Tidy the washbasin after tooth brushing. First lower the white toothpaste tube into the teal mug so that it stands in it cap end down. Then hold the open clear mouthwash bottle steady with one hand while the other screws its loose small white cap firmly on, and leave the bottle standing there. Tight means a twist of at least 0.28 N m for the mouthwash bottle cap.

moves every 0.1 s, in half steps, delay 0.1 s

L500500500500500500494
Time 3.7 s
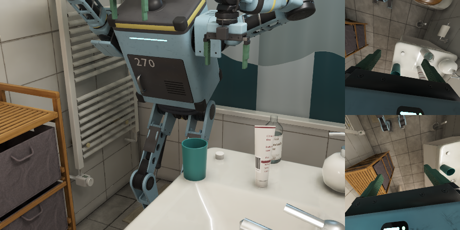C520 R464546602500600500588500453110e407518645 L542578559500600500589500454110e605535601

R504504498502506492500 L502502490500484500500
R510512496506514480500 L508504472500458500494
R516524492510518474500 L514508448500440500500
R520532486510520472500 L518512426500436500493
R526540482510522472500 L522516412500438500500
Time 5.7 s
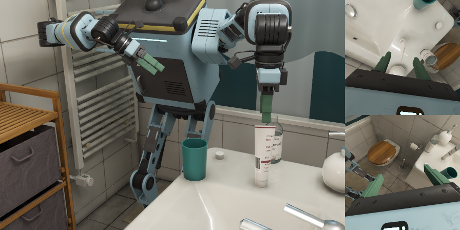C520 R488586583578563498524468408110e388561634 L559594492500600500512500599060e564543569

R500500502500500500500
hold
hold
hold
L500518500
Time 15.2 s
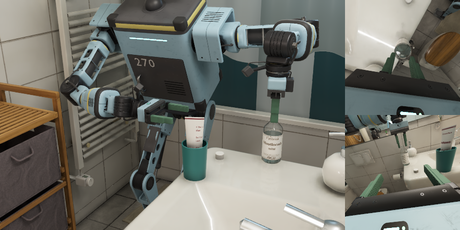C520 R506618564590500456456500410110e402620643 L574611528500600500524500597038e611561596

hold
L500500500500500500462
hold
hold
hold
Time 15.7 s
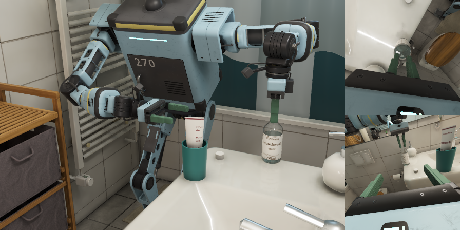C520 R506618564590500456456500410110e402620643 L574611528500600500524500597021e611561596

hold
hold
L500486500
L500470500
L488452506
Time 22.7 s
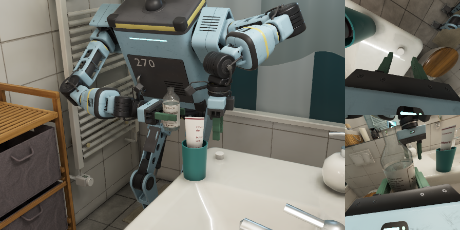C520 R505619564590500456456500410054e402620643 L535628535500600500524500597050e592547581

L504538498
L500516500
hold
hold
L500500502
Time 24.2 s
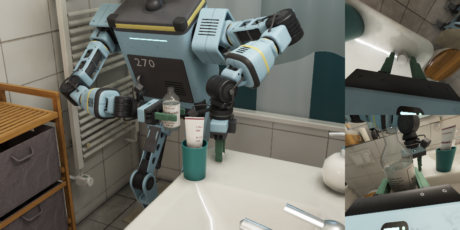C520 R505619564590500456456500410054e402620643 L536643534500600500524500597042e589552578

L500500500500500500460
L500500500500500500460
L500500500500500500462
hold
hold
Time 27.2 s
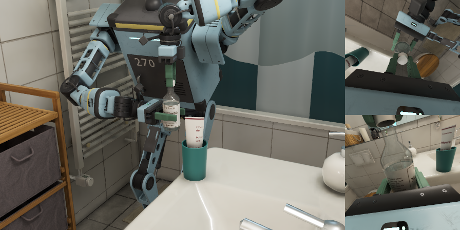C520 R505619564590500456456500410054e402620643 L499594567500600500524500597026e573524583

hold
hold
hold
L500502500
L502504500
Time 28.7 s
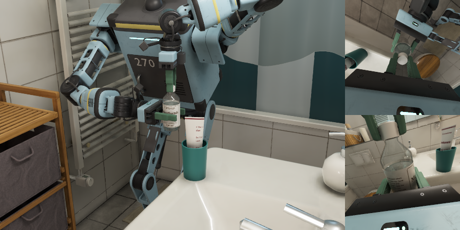C520 R505619564590500456456500410054e403620643 L499599567500600500524500597026e573525582

hold
L500502500500518498500
L500502500500550498500
L500504500500572500500
L502502500500578500500
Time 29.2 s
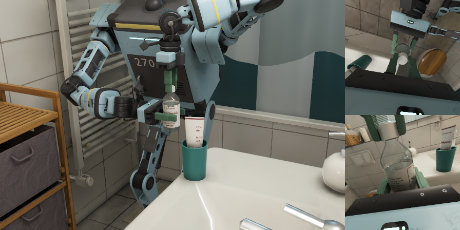C520 R505619564590499456456500410054e403620643 L499599567500600500547500588026e573526581

L502502500500578498500
L500502500500578498500
L500504500500578498500
L502502500500578500500
L502502500500578500500
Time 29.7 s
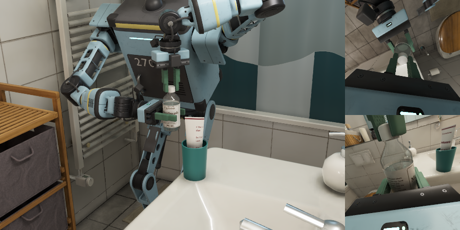C520 R506619564590499456456500410054e403620643 L499599567500600500594500533026e574530579

L502502500498578498500
L500504502498576498500
R498498500 L500502500500578498500
L502502500500578498500
L502502500498578498500
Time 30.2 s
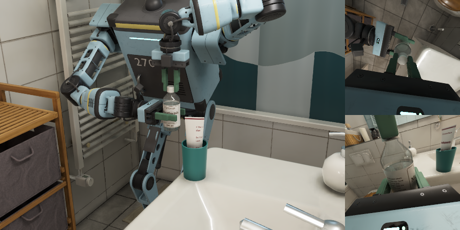C520 R506619564590500456456500410054e403620643 L499599567499600501592501461026e575533578

L502504500498578498500
L502504500500576498500
L502502500500576498500
L502502500498578498500
L502504500498578498500
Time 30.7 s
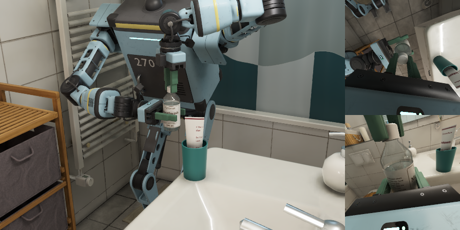C520 R506619564590500456456499410054e403620643 L499599567499600501543501410026e575535576

L502504500498578498500
L502502500498578498500
L502502500498578498500
L502502498498576498500
L502502498498576498500
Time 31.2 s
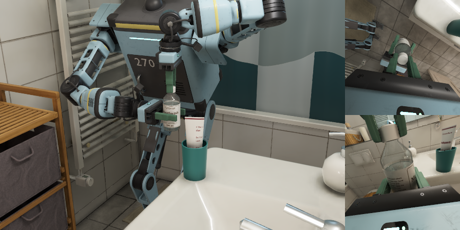C520 R506619564590500456456499410054e403620643 L499600568499600500470500404026e576537576

L502502498498578498500
L502502500498578498500
L502502500498578498500
L502504498498578498500
L502502498498578500500
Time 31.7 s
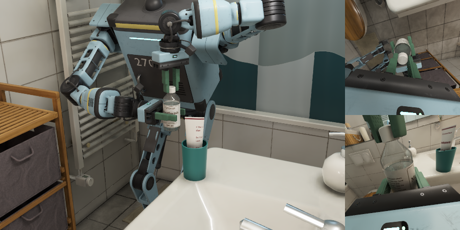C520 R506619564590500456456499410054e403620643 L499600568500600500414500449026e576539575

L502502498498576500500
L502502498498564498500
L500504500498552498500
L500504500498542498500
L502502500500532500500
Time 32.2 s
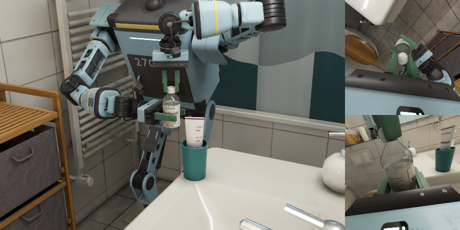C520 R505619564589500455455499411054e402619643 L499600567500600500400500502026e576541574

L502502498500518500500
hold
hold
R500498504500496500540
R500498504500496500540
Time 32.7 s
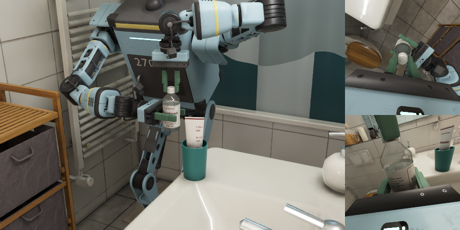C520 R505619564589500455455500411056e402619643 L499600567500600501401500516026e576541574

R500502502500496498540
R500502500500498498532
hold
hold
L502498500
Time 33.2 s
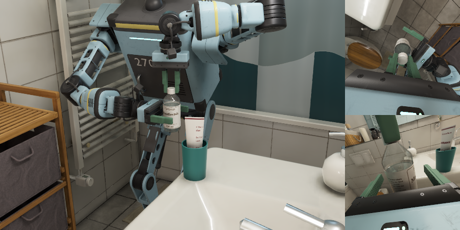C520 R505619564590500456456500410110e403620643 L499600567500600500401500517026e576541574

L516498492498500500500
L532498484
L552498474
L568498466500500498500
L578498460e562534526
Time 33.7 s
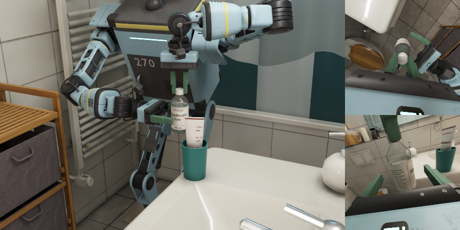C520 R505619564590500456456500410110e403620643 L508600563500600499401500517026e582543576

L582498456e560538528
L586500456e558538532
L586500456
L584500454
L584500454
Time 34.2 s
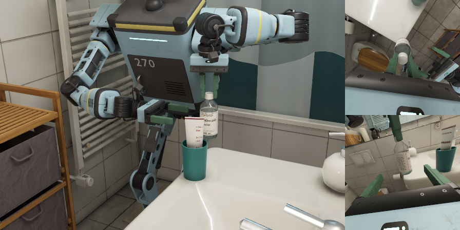C520 R505619564590500456456500410110e403620643 L531600551500600500401500517026e598553584

L584502454
L584502454
L584502454
L584502456
L584504456
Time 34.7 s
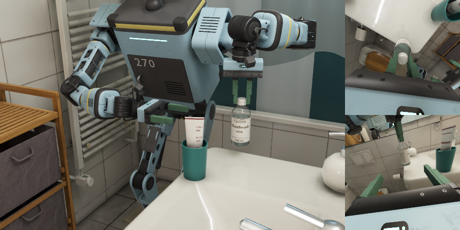C520 R505619564590500456456500410110e403620643 L554601538500600500402500517026e607560591

L580510456
L570522462
L554532470
L530534482
L512528492
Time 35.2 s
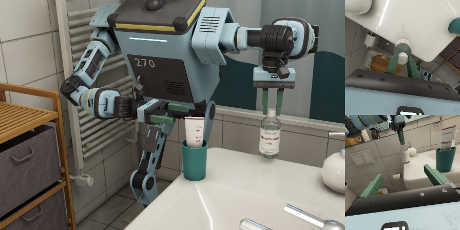C520 R505619564590500456456500410110e403620643 L572606528501600500402501517026e610564594

L502520498
L500512500
L500504500
hold
R500500500 L500504500
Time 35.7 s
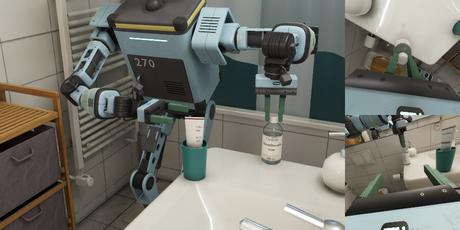C520 R505619564590500456456500410110e403620643 L573611527501600499402501517026e610565595

hold
L500500500
hold
hold
hold
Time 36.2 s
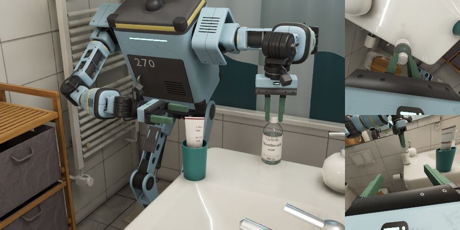C520 R505619564590500456456500410110e403620643 L573611527501600500402501517026e610565595

L500498500
hold
hold
hold
L500500500500500500529
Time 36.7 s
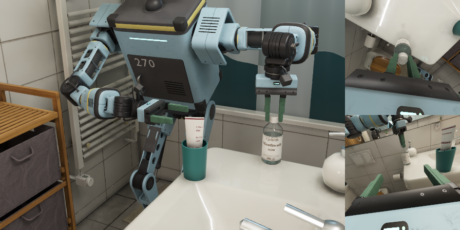C520 R505619564590500456456500410110e402620643 L573611527501600500401501517026e610565595

hold
hold
hold
hold
L500490500
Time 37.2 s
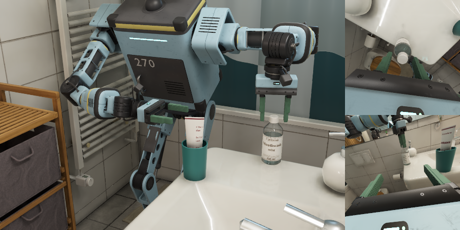C520 R505619564590500456456500410110e402620643 L573611527501600500401501517055e610565595

L500476502500500500516
L498454504
L498436508500500500532
L496424514
L496422520500500500525
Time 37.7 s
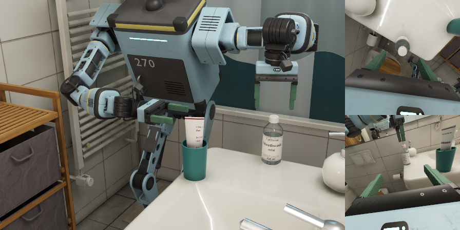C520 R505619564590500456456500410110e403620643 L573599529501600499402501517090e610563594

L496436522
L496456518
L496476510
hold
hold
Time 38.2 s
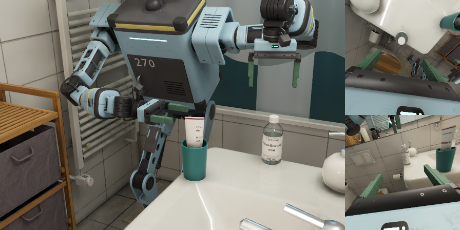C520 R505619564590500456456500410110e403620643 L572587533500600499402501517110e609560594

hold
hold
L500500500
hold
hold
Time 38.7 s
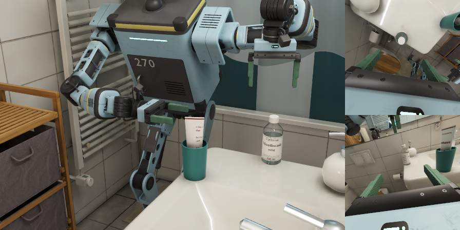C520 R505619564590500456456500410110e403620643 L572587533501600499402501517110e609560594

hold
hold
hold
hold
hold
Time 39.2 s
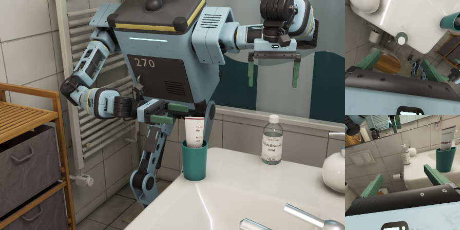C520 R505619564590500456456500410110e403620643 L572587533501600499402501517110e609560594

hold
hold
hold
hold
hold
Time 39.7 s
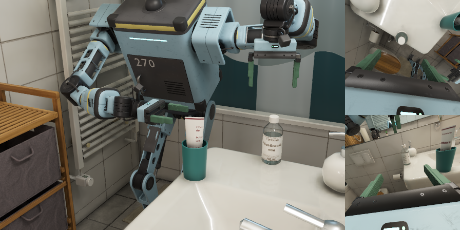C520 R505619564590500456456500410110e402620643 L572587533501600499402501517110e609560594

done
